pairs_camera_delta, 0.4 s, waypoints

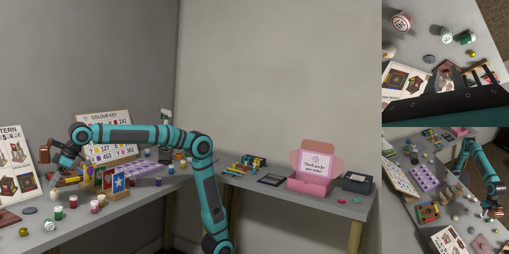R -551 222 1367, -48 87 -1, 38 20 -90, 28. Camera 1609, 7 -98 -19

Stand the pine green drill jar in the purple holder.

position x=+13 y=+27 z=-28 rotation rx=+9.6 ry=-16.2 rz=-16.3 grip=+18
